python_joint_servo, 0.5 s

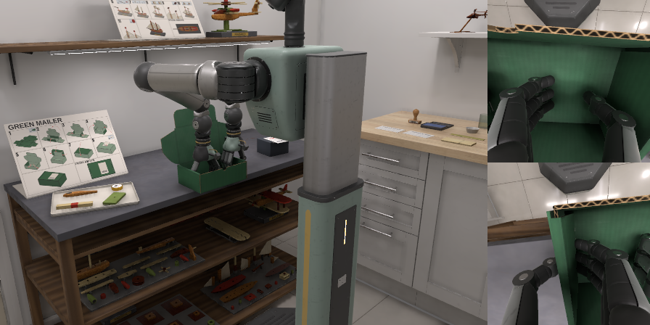R joints 93 22 -117 108 -65 -5 88, 447 -95 831, 0 -2 -100, 6 100 -2, 13, tips 0 -13 142, 23 17 145, 0 17 145, -23 18 145. L joints 92 17 -117 102 -63 -4 80, 460 59 821, 0 -1 -100, 6 100 -1, 46, tips 0 33 145, 23 -30 146, 0 -31 146, -23 -31 146. Torso joints 748. Base. Camera -847 1070 1423, 69 -65 -31, -69 -73 -1
right.servo_j([1.624, 0.384, -2.043, 1.879, -1.140, -0.090, 1.530])
right.gripper.move(0.013)
right.move_thumb(0.000, -0.013, 0.142)
right.move_index(0.023, 0.017, 0.145)
right.move_middle(0.000, 0.017, 0.145)
right.move_ring(-0.023, 0.018, 0.145)
left.servo_j([1.600, 0.297, -2.041, 1.781, -1.102, -0.071, 1.403])
left.gripper.move(0.046)
left.move_thumb(0.000, 0.033, 0.145)
left.move_index(0.023, -0.030, 0.146)
left.move_middle(0.000, -0.031, 0.146)
left.move_ring(-0.023, -0.031, 0.146)
torso.move(0.748)
base.move(0.000, 0.000, 0.000)

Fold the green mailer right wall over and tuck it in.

right.servo_j([1.587, 0.610, -2.012, 1.971, -0.949, -0.119, 1.362])
right.gripper.move(0.000)
right.move_thumb(0.000, 0.005, 0.134)
right.move_index(0.023, 0.006, 0.142)
right.move_middle(0.000, 0.005, 0.141)
right.move_ring(-0.023, 0.003, 0.142)
left.servo_j([1.587, 0.307, -2.048, 1.776, -1.081, -0.080, 1.386])
left.gripper.move(0.049)
left.move_thumb(0.000, 0.036, 0.146)
left.move_index(0.023, -0.033, 0.147)
left.move_middle(0.000, -0.031, 0.147)
